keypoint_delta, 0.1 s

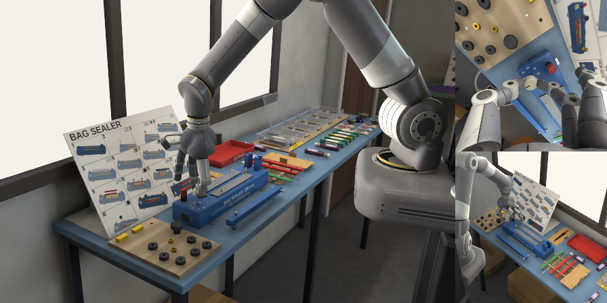R -70 493 1075, -1 100 2, -37 -2 93, 22, tips 0 -24 175, 30 94 177, 0 20 177, -30 94 177. Base. Camera 595, 1 34 94, 100 -3 0

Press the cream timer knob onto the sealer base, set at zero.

R496503498501500520512500491t500512496i500499500m500481493r500500501 B500500500
